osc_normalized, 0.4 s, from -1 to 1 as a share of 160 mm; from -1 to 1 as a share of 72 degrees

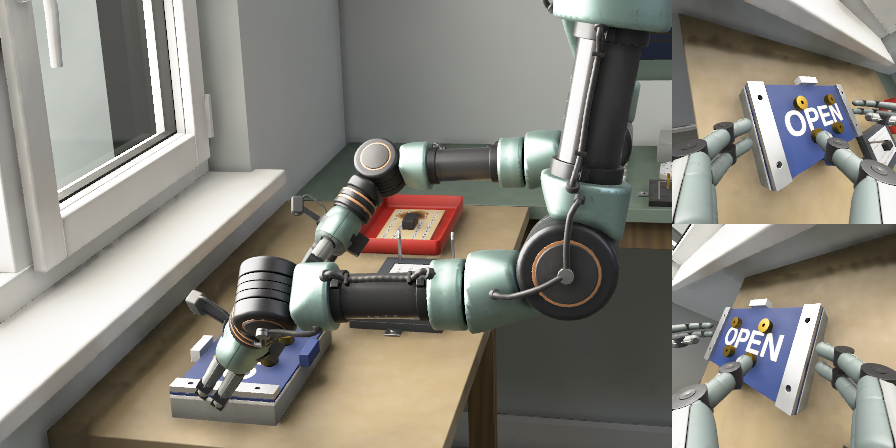R 525 -98 72, 45 60 -66, 33 -80 -50, 69, tips 0 -43 145, 12 43 147, -12 42 146. L 526 141 74, 44 -61 -66, -34 -79 51, 70, tips 0 44 146, 12 -43 146, -12 -43 147. Base. Camera 41 1328 664, 26 -91 -31, -96 -26 -5

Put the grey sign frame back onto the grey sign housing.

[-0.001, 0.085, -0.138, 0.000, 0.000, 0.000, -0.10, 0.000, 0.000, 0.000, 0.000, 0.000, 0.000, 0.000, 0.000, 0.000, -0.001, -0.084, -0.142, 0.000, 0.000, 0.000, -0.11, 0.000, 0.000, 0.000, 0.000, 0.000, 0.000, 0.000, 0.000, 0.000, 0.000, 0.000, 0.000]
